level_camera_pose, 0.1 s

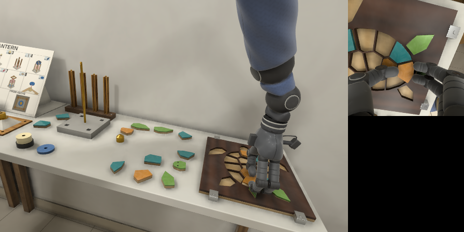R 285 385 468, 1 100 -1, -9 0 -100, 31, tips 0 -28 159, 15 25 160, -15 26 160. Base. Camera 409, 5 39 92, 99 -11 0
R571596367501600499491500400031t500500500i500500500m500500500 B500500500

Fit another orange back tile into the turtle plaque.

R571596367501600499491500400029
